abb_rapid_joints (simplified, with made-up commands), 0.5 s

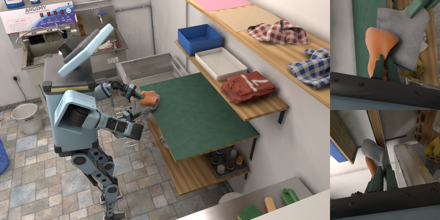R joints 62 0 -126 93 -43 -91 25, 359 103 875, 92 40 -2, -2 -2 -100, 8. L joints -5 11 1 130 -146 60 67, 405 200 924, 75 -42 -52, -45 26 -86, 8. Torso joints 509. Base. Camera 157 -1357 2092, 20 75 -64, 95 -30 -5
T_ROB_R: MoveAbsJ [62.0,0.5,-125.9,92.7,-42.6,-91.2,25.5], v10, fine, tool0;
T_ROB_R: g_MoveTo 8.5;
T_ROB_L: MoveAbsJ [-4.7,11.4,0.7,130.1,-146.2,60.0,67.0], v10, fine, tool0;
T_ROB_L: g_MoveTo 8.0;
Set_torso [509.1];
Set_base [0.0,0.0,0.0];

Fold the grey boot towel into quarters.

T_ROB_R: MoveAbsJ [64.1,2.0,-123.5,98.3,-37.9,-90.4,21.7], v50, fine, tool0;
T_ROB_R: g_MoveTo 6.6;
T_ROB_L: MoveAbsJ [-0.6,11.2,0.4,132.3,-148.2,67.0,70.6], v60, fine, tool0;
T_ROB_L: g_MoveTo 7.0;
Set_base [0.2,0.0,0.0];
